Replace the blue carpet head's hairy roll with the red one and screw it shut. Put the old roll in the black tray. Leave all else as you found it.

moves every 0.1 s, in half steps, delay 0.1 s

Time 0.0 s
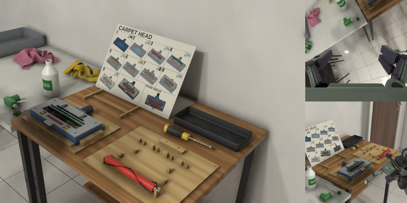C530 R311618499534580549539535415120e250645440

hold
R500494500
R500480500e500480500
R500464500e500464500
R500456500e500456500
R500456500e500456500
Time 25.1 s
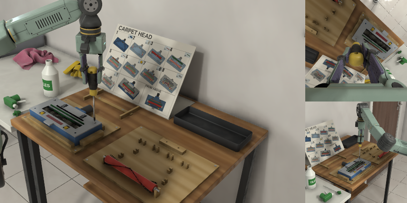C530 R454620506500600500401500511031e376593475

R502508500500498500500
R502510500500488500500
R502510500500472500500
R500506500500436500500e493478487
R500504500500402500500
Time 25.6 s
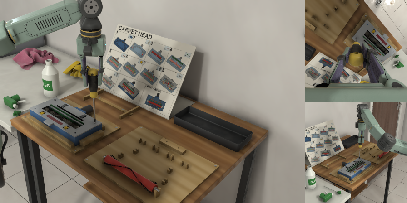C530 R455622505500600500401500488031e376591474

R500504500500384500500
R500504500500384500500
R500504500500380500500e497480488
R500504500500380500500e501488494
R502504500500382500500e500502500
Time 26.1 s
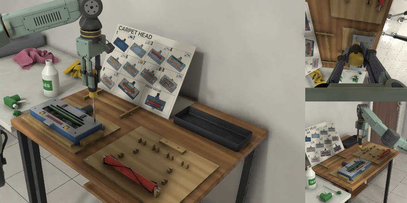C530 R455622505500600501465500406031e375584470

R500504500500382498500e500504502
R500504500500384498500e498504502
R500504502500382498500e500498500
R502504500500380500500e500498500
R502504500500382500500e500504502
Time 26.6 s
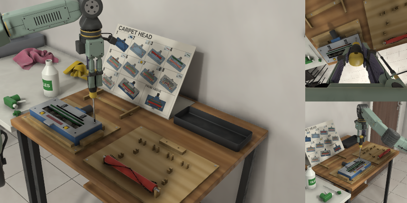C530 R455622505500600500559500419031e375584470

R500504500500384498500e498502500
R500504502500384498500e498506502
R500504500500380500500e498502500
R502504500500380500500e498506502
R500504500500382500500e497496497
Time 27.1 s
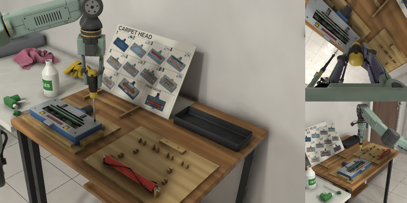C530 R455622505500600500599500514031e375584470

R500504500500382500500e500500500
R500504500500382500500e498504502
R500504500500382500500e500502502
R500504502500382500500
R500502500500390500500
